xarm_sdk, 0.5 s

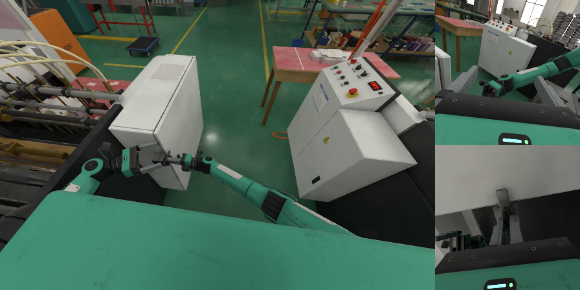R 472 319 820, 1 100 0, -1 0 -100, 10. L 403 306 992, 50 -86 -7, -85 -51 12, 110. Camera 126 14 1499, 58 8 -81, 14 -99 0
right.set_servo_cartesian([472.4, 318.7, 820.1, -90.2, 0.6, -0.5])
right.set_gripper_position(77)
left.set_servo_cartesian([402.5, 305.6, 992.3, 119.7, -81.8, 0.9])
left.set_gripper_position(850)

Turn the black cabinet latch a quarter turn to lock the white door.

right.set_servo_cartesian([471.4, 315.6, 822.3, -90.3, 1.6, -0.5])
right.set_gripper_position(540)
left.set_servo_cartesian([402.3, 305.2, 992.5, 120.3, -81.9, 0.4])
